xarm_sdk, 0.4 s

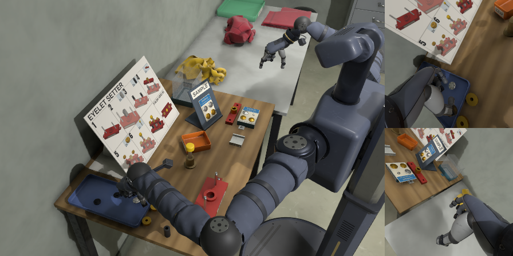R 491 -379 128, 0 0 -100, 75 66 0, 58, tips 15 -3 124, 15 96 125, 6 44 74, -10 41 66, -21 39 59. L 449 493 38, -13 3 -99, -96 24 13, 23, tips 17 -21 107, 16 -74 108, 6 -44 74, -10 -40 66, -21 -39 60. Base. Camera -163 919 1004, 49 -56 -67, -75 -66 0
right.set_servo_cartesian([490.8, -379.2, 127.6, 179.9, 0.1, 131.2])
right.set_gripper_position(512)
right.move_thumb(15.2, -3.0, 124.2)
right.move_index(14.8, 96.0, 125.2)
right.move_middle(6.2, 43.7, 74.1)
right.move_ring(-9.6, 40.7, 65.6)
right.move_little(-21.0, 39.0, 59.4)
left.set_servo_cartesian([448.9, 492.8, 37.8, 172.5, 0.0, -104.1])
left.set_gripper_position(202)
left.move_thumb(16.6, -20.7, 107.4)
left.move_index(16.4, -73.5, 108.0)
left.move_middle(6.5, -43.6, 73.9)
left.move_ring(-10.0, -40.1, 65.9)
left.move_little(-21.0, -38.9, 59.6)
base.move(0.0, 0.0, 0.0)

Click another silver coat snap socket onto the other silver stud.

right.set_servo_cartesian([490.6, -379.3, 127.6, 179.9, 0.1, 131.2])
right.set_gripper_position(508)
right.move_middle(6.2, 43.7, 74.2)
right.move_ring(-9.6, 40.7, 65.7)
right.move_little(-21.6, 39.1, 58.9)
left.set_servo_cartesian([469.3, 491.2, 31.4, 179.8, 0.0, -99.1])
left.set_gripper_position(159)
left.move_thumb(16.7, -23.3, 106.5)
left.move_index(16.6, -68.8, 107.8)
left.move_middle(6.5, -43.6, 74.8)
left.move_ring(-10.0, -40.1, 66.8)
left.move_little(-21.0, -39.4, 60.0)
